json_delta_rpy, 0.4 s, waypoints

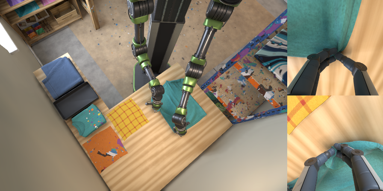R 502 -72 19, 0 0 -100, -100 -7 0, 0, tips 0 -7 145, 12 5 147, -12 6 146. L 692 101 18, 0 0 -100, 83 56 0, 0, tips 0 8 145, 12 -4 147, -12 -3 146. Base. Camera 826 -263 1399, -30 7 -95, 1 100 7

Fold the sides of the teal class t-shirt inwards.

{"right": {"position": {"x": 0.5, "y": -14.5, "z": 0.5}, "rotation": {"roll": 0.0, "pitch": -1.5, "yaw": -4.7}, "thumb": {"thumb_x": 0.0, "thumb_y": 27.2, "thumb_z": -16.5}, "index": {"index_x": 0.0, "index_y": -21.8, "index_z": -11.6}, "middle": {"middle_x": 0.0, "middle_y": -20.6, "middle_z": -10.4}}, "left": {"position": {"x": -0.7, "y": 0.6, "z": -0.8}, "rotation": {"roll": -0.7, "pitch": -0.2, "yaw": -0.5}, "thumb": {"thumb_x": 0.0, "thumb_y": -25.8, "thumb_z": -15.6}, "index": {"index_x": 0.0, "index_y": 20.5, "index_z": -11.8}, "middle": {"middle_x": 0.0, "middle_y": 19.8, "middle_z": -10.8}}, "base": {"forward": 0.0, "left": 0.1, "turn_left": 0.0}}
